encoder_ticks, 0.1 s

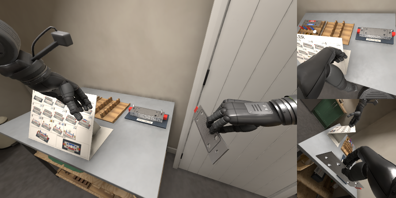R joints 113 81 -73 123 -55 56 140, 426 -206 232, 35 25 -90, 16 93 32, 0, tips 15 40 124, 24 53 125, 7 53 125, -10 43 56, -22 42 51. L joints 121 57 -67 108 97 -102 81, 464 219 276, -18 -39 -90, -90 -30 31, 84, tips 15 2 125, 21 -96 126, 4 -96 126, -12 -97 122, -28 -98 106. Torso joints 143. Base. Head 1 18. Camera 205 1 480, 85 1 -52, 1 -100 0
3334,2965,1215,3449,1422,2683,3642,0,15,40,124,24,53,125,7,53,125,-10,43,56,-22,42,51,3420,2698,1290,3282,3157,886,2967,84,15,2,125,21,-96,126,4,-96,126,-12,-97,122,-28,-98,106,143,0,0,2048,2055,2256

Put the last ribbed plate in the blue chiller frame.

3351,2873,1171,3437,1400,2588,3659,1,21,82,97,19,33,114,4,31,111,-11,43,55,-22,42,51,3418,2619,1267,3214,3173,878,3196,84,15,3,125,21,-96,126,4,-96,125,-12,-97,122,-28,-98,106,143,0,0,2048,2055,2256
